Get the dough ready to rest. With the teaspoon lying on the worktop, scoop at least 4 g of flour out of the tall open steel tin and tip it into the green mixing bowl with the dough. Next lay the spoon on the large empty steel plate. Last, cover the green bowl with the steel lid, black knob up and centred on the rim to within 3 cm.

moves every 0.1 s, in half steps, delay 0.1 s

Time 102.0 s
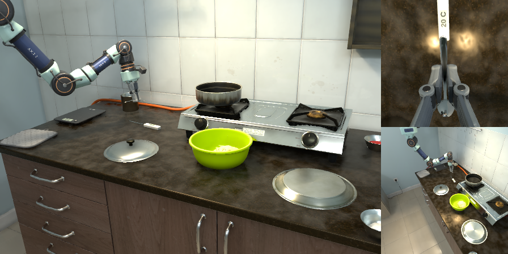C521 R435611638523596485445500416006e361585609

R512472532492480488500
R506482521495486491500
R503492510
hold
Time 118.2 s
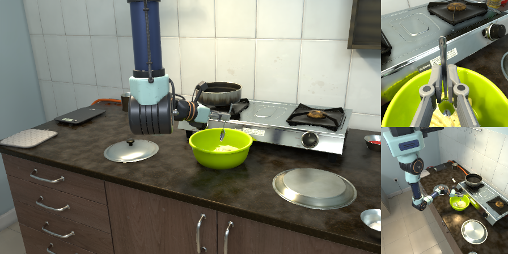C521 R526604534585531543545500411006e476567435

hold
hold
hold
hold
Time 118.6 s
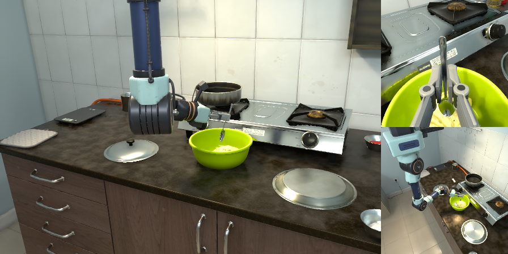C521 R526604534585531543545500411006e476567435

hold
hold
hold
R511496495497502505500
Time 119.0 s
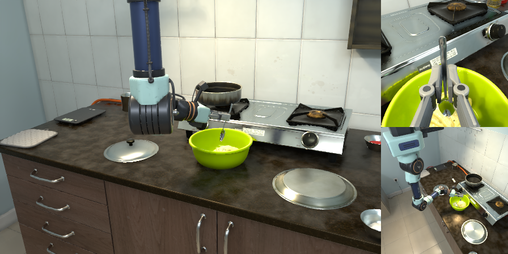C521 R526604534585531543545500411006e476567435

R522490489495502510500
R540482481493504517500
R555474475490506522500
R567472473487508527500
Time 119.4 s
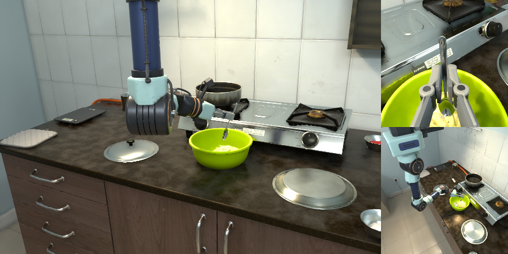C521 R533602531582541539543500410006e474567433

R570476470486510529500
R571488466488510529500
R572502461488510529500
R574512461487510531500
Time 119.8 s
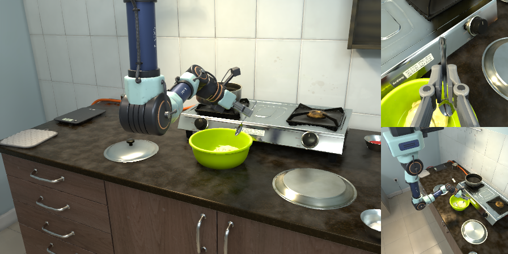C521 R548598524573561530537501407006e472567439

R574518461487510531500
R575522458489512531500
R574522456489512531500
R573520459489512531500
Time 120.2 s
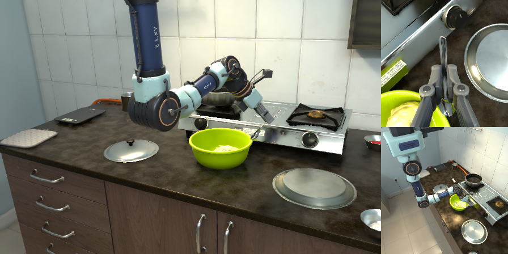C521 R564602515558579519530501404006e480567450

R571520459490512530500
R570524455491512532500
R562532449491512532500
R552542444493512531500
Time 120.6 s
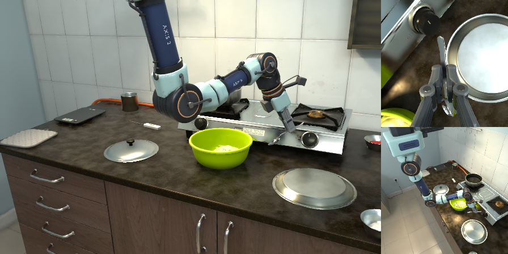C521 R579608505539592509521501402005e496564458

R542552439495514531500
R536558434495514531500
R534560435494514529500
R529558439494512527500
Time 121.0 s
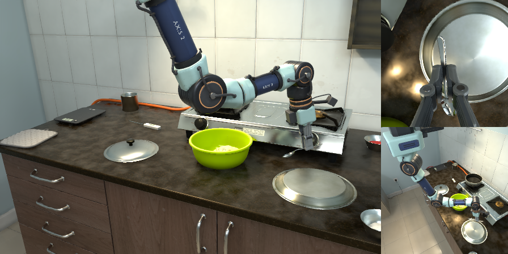C521 R588620492517599503512501401005e511559460

R527554444497512524500
R518544463499508517500
R510538478499504511500
R504532492
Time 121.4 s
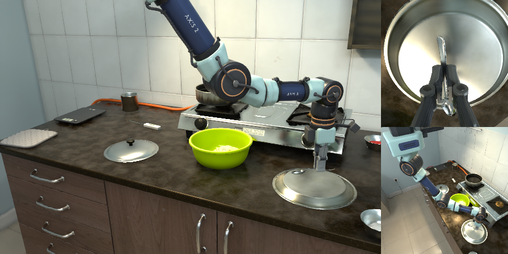C521 R593631482500600501504501400005e523552460

R501526497
R498518501
R500510500
R500506500
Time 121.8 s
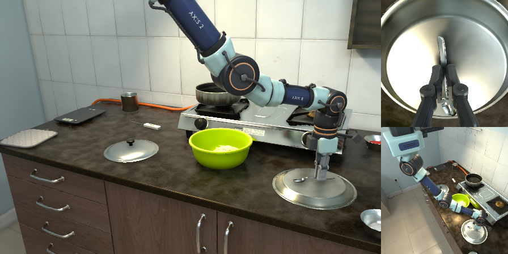C521 R594636481500600500504500400005e525551460

R500504500
hold
hold
R500500500
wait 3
R500500500500500500515
hold
hold
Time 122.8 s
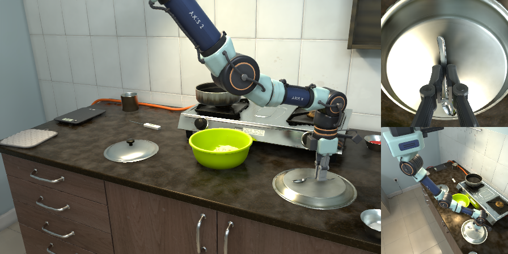C521 R594636481500600500504500400009e525551460

hold
hold
hold
R500496500
R500488500
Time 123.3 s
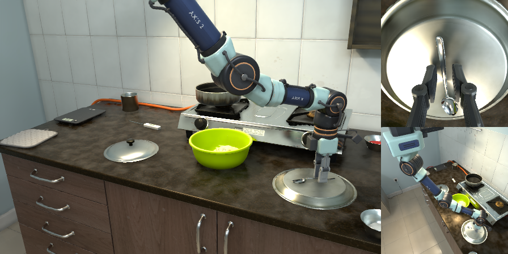C521 R594636481500600500504500400021e525551460

R494476502498500501535
R482458510
R464448519
R440448529500502500500
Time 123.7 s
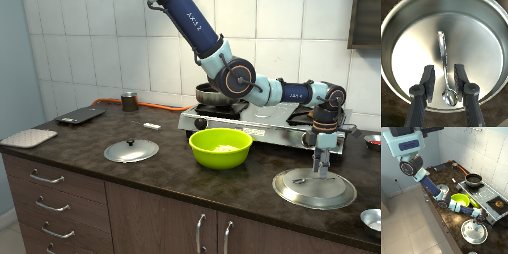C521 R591629483500600500504500400038e519555459

R424452538
R413456544500500500500
R410458547
R407462545
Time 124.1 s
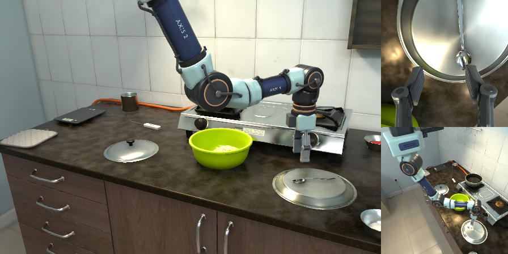C521 R575618491502600500504500400056e503562459

R410466547
R404476548500500500500
R402488549
R402496549
